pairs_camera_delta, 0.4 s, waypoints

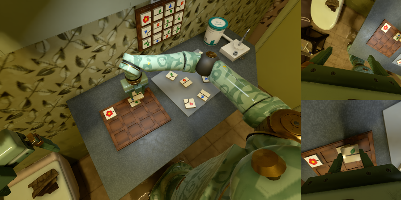R -66 -31 717, 2 47 88, 90 -40 19, 51. L -274 155 330, 1 48 87, 67 -65 35, 110. Base. Camera 682, -1 -48 -88

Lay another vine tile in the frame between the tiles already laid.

R: position x=-69 y=+49 z=-8 rotation rx=+0.1 ry=-2.4 rz=-3.4 grip=-2 | L: position x=+0 y=-1 z=+0 rotation rx=+0.1 ry=+0.0 rz=+0.0 | base forward=+0 left=+0 turn_left=+0.0
